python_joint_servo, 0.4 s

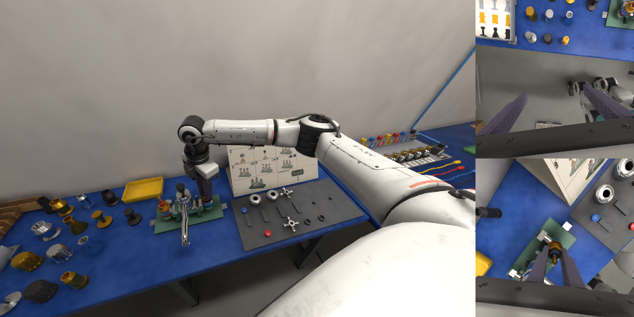R joints 80 27 -84 85 -99 90 -48, 510 -120 108, 0 0 -100, -96 -27 0, 27. L joints 111 80 -81 122 -70 113 -134, 320 360 311, 0 0 -100, 0 -100 0, 128. Torso joints 373. Base. Head -30 40. Camera 144 -42 571, 66 -38 -64, -50 -87 0
right.servo_j([1.393, 0.467, -1.472, 1.481, -1.731, 1.571, -0.838])
right.gripper.move(0.027)
left.servo_j([1.940, 1.400, -1.411, 2.125, -1.221, 1.973, -2.337])
left.gripper.move(0.128)
torso.move(0.373)
base.move(0.000, 0.000, 0.000)
head.move(-0.521, 0.699)

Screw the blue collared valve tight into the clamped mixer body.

right.servo_j([1.383, 0.465, -1.471, 1.477, -1.740, 1.568, -0.735])
right.gripper.move(0.021)
head.move(-0.519, 0.699)
